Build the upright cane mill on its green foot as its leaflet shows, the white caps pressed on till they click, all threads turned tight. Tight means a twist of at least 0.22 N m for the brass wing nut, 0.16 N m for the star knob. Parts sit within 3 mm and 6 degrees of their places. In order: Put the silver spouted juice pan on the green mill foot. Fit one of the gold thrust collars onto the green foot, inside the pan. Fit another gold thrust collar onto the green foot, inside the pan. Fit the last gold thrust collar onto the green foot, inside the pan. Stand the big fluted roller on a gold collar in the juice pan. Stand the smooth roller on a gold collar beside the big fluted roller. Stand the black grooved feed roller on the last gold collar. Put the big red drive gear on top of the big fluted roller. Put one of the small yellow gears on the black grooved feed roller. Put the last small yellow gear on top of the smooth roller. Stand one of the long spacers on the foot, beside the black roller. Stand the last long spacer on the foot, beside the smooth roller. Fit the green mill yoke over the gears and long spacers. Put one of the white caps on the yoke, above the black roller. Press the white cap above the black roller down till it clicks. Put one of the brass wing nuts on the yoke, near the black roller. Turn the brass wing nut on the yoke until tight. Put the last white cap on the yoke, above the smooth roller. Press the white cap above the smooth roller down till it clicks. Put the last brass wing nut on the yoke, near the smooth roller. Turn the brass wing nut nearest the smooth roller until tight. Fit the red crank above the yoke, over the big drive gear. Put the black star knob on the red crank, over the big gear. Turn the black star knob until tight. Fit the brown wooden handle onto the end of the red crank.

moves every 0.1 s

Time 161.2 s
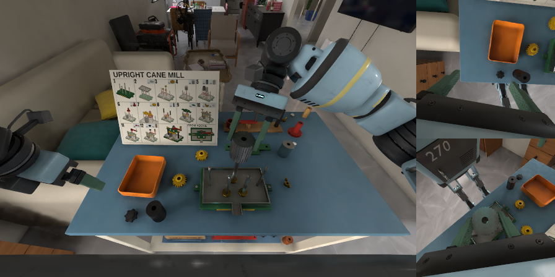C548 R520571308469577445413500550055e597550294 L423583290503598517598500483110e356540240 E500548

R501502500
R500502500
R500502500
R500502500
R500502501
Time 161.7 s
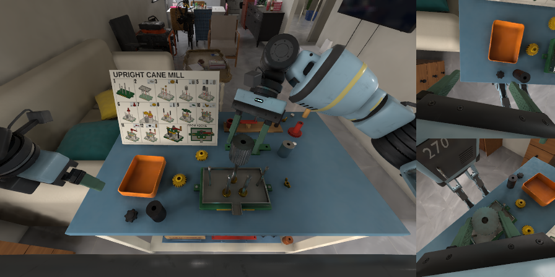C548 R520574308469577445413500550055e598551294 L423583290503598517598500483110e356540240 E500548

R500503501e502499499
R500503500
R500503500
R500501500
hold
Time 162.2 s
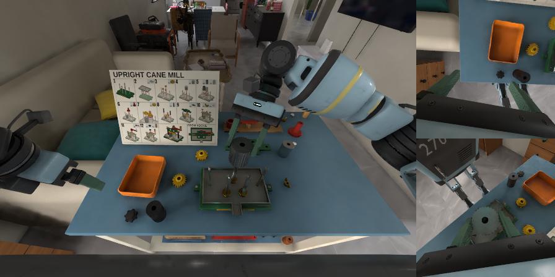C548 R520577308469577445413500550055e598552293 L423583289503598517598500483110e356540240 E500548

hold
hold
R500503500
R500511500
R500520500
R500525501
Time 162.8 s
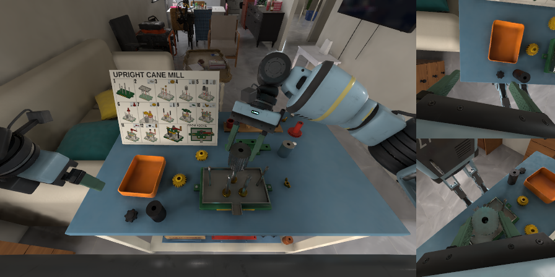C548 R521584308469577445413500550055e598555293 L423583290503598517598500483110e356540240 E500548

R500528501
R500527500e502512497
R500528500e502511497
R500527501e500512497
R500524501e499511497
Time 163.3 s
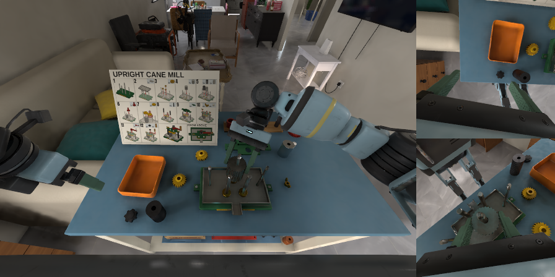C548 R521600308469577445413500549055e599563291 L423582289503598517598500483110e356540240 E500548

R499521500e499510497
R499514500e500507498
R500506501e500503499
R500501501e500500499
Re500499500
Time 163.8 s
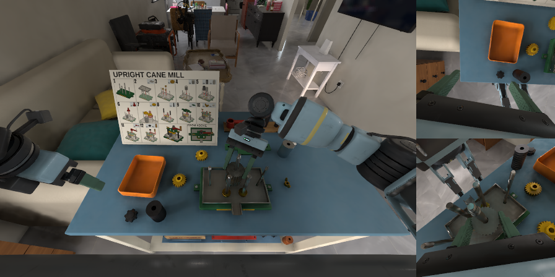C548 R521607308469577445413500549055e598566290 L423583290503598517598500483110e356540240 E500548

hold
hold
R500497500
hold
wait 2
R500500500500500500510
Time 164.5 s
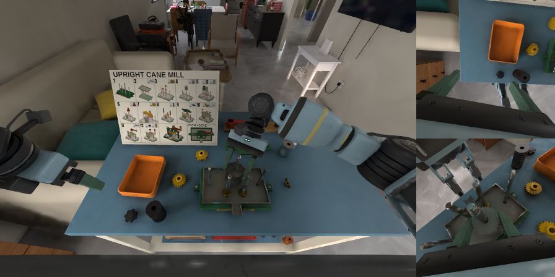C548 R520607308469577445413500549057e598566290 L423583289503598517598500483110e356540240 E500548

R500500500500500500509
hold
hold
hold
hold
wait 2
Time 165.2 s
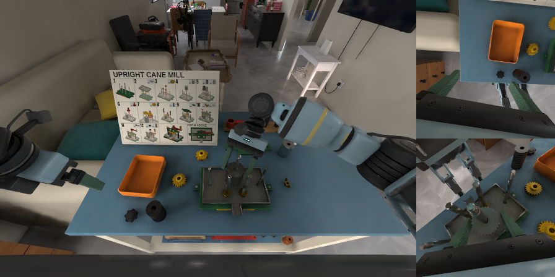C548 R521607308469577445413500549064e598566290 L423583289503598517598500483110e356540240 E500548

hold
R500500501
R500500501500501500500
hold
hold
R500493500
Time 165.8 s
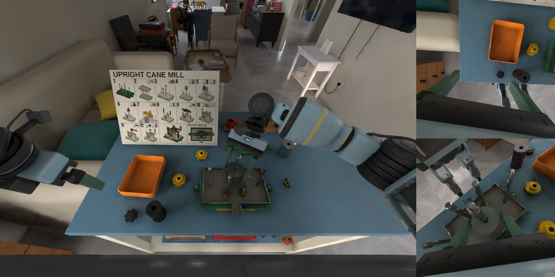C548 R521607308468577445413500550064e598566290 L423583289503598517598500483110e356540240 E500548

R499484500
R500472499
R500463499
R500458500e501479505
R501458501e501478504
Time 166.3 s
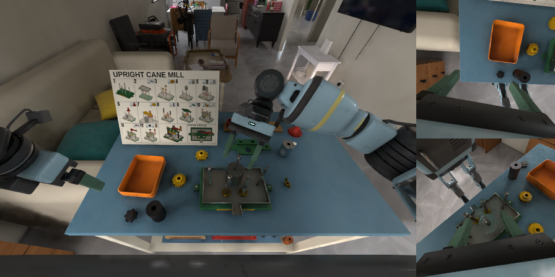C548 R520589308468578445414500550064e599559292 L423583289503598517598500483110e356540240 E500548

R506466504501505499500
R512478508502513498500
R522495515503523497500
R530508522505530496497
R536516525505535494500
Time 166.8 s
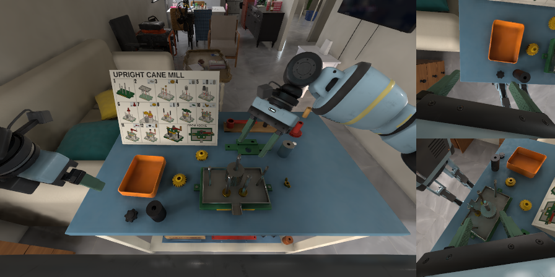C548 R531584316456583465439500579061e610554286 L423583289503598517598500483110e356540240 E500548

R537518525504536493500e536496472
R538518525503536492500
R538517525502536492500
R539518525501536491500
R541518525500537491500
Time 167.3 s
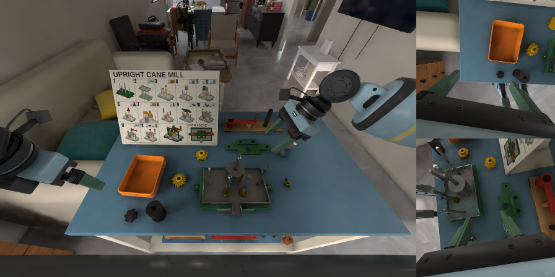C548 R553594330458591500503501600061e626553273 L423583289503598517598500483110e356540240 E500548

R541518525499537491500
R541518524498536492500e508496490
R540517522497535492500e505496494
R537515520496533493500e502498498
R528512514496525495500
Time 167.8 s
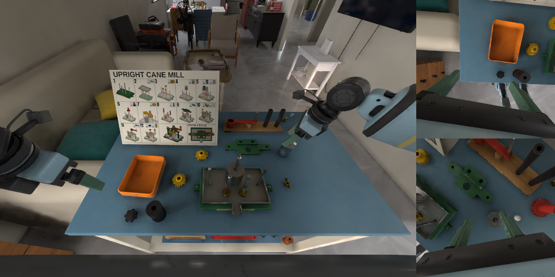C548 R574603341477596517563501578061e629552268 L423583289503598517598500483110e356540240 E500548

R518507509498516497500
R509503505499508498500
hold
R500500500500500500500
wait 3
R500504500
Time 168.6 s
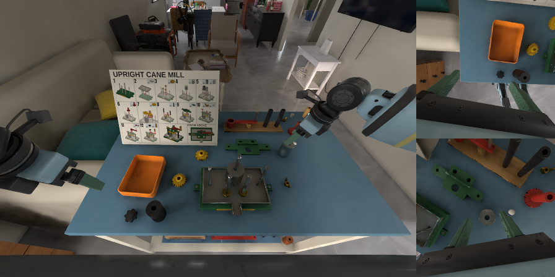C548 R577604343481597518571500571061e629552268 L423583289503598517598500483110e356540240 E500548

R500509500
R500514499
R501518499500501500500
R501519500
R500518500
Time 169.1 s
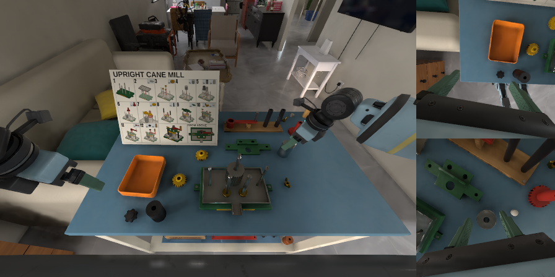C548 R578612343481597518571500570061e629555268 L423583289503598517598500483110e356540240 E500548

R500513500
R500508500
R500503500
hold
hold
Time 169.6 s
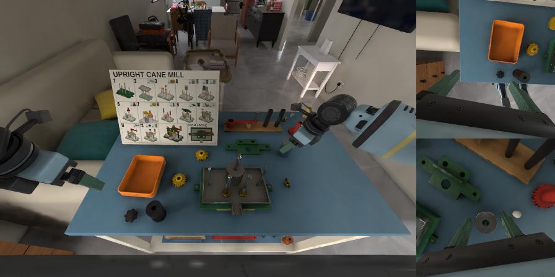C548 R578616343481597518571500570061e629556268 L423583289503598517598500483110e356540240 E500548

R500500500500500500460
R500500500500500500460
R500500500500500500460
R500500500500500500490
R500500500500500500490
R500500500500500500490
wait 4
R499494499
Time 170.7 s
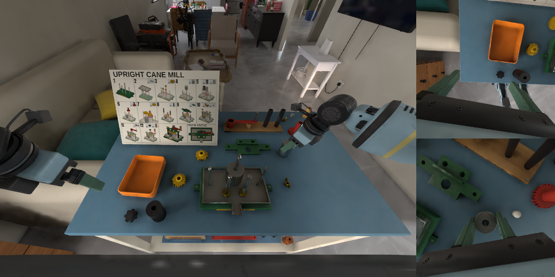C548 R578616343482597518571500570044e629556268 L423583289503598517598500483110e356540240 E500548

R498487498
R493475495
R487467490
R481464484e502485500
R477465479
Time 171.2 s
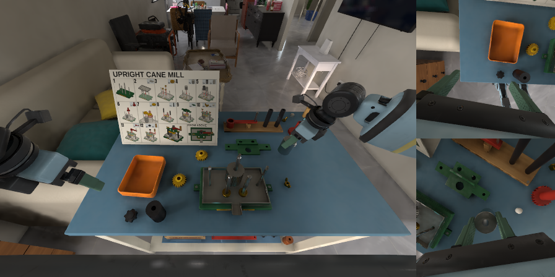C548 R572604338482597518571500570044e630552267 L423583289503598517598500483110e356540240 E500548

R475468477
R475469477500499500500
R474468478
R474468478
R474469477
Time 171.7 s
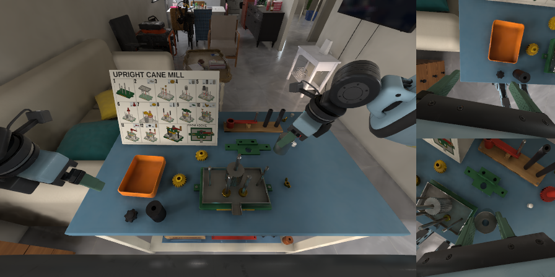C548 R559588326482597518571500571044e629547269 L423583289503598517598500483110e356540240 E500548

R474469477
R474471477e491485511
R472476476e490486512
R470485474e487490514
R468492472e484492516
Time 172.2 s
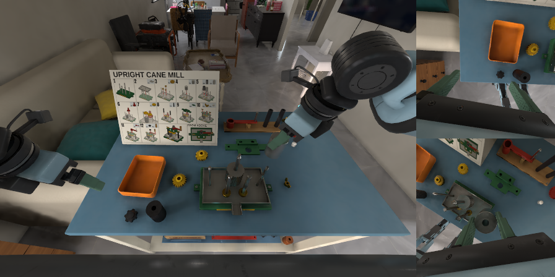C548 R544575313482597519571500571044e623540276 L423583289503598517598500483110e356540240 E500548

R468496472
R470498473
R474501476
R479503481
R488504489
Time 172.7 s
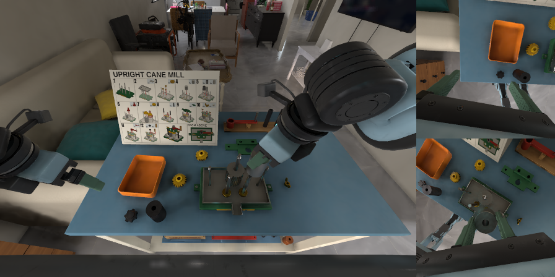C548 R528575300482596519571500571044e614538284 L423583289503598517598500483110e356540240 E500548

R495504495
hold
R500499500
hold
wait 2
R500499500
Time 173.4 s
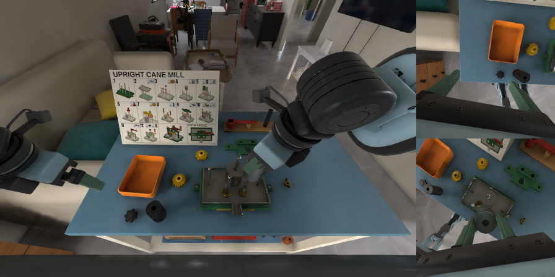C548 R527577299481596519571500571044e613539285 L423583289503598517598500483110e356540240 E500548

R500501501
R500502501
R500503501
R501503500
R501503500500500499500
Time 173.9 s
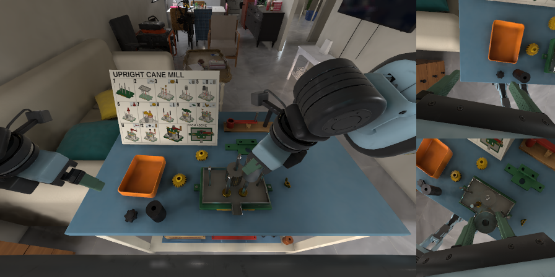C548 R527579299481596518571500571044e613541285 L423583289503598517598500483110e356540240 E500548

R500503500
R500503500
R500503499
R500504499
R500503500
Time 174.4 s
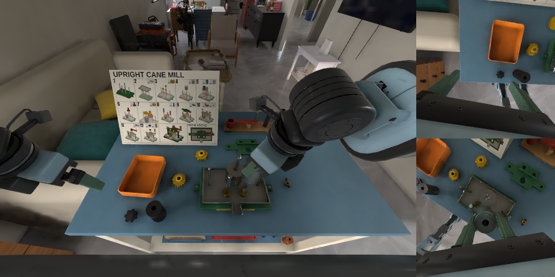C548 R527582299482597518571500571044e613542285 L423583289503598517598500483110e356540240 E500548

hold
hold
R500505500
R500513500
R500522500
